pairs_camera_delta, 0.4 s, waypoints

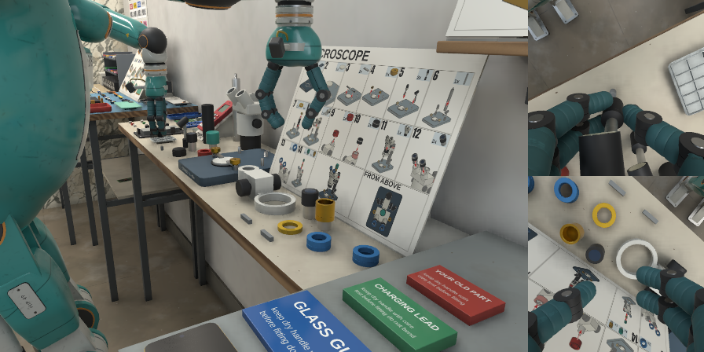R 47 -95 711, 0 95 31, -93 -11 34, 34, tips 0 -26 145, 12 25 147, -12 25 147. L -290 -131 1187, 1 95 30, 2 -31 95, 7, tips 0 13 145, 12 -11 146, -12 -12 147. Base. Camera 305, 0 -95 -31

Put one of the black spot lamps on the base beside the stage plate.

R: position x=+0 y=+0 z=+0 grip=+1 thumb thumb_x=+0 thumb_y=+0 thumb_z=+0 index index_x=+0 index_y=+0 index_z=+0 middle middle_x=+0 middle_y=+1 middle_z=+0 | L: position x=+117 y=-3 z=-93 rotation rx=-1.0 ry=+9.8 rz=+3.1 grip=-7 thumb thumb_x=+0 thumb_y=-9 thumb_z=-4 index index_x=+0 index_y=+5 index_z=-2 middle middle_x=+0 middle_y=+8 middle_z=-3
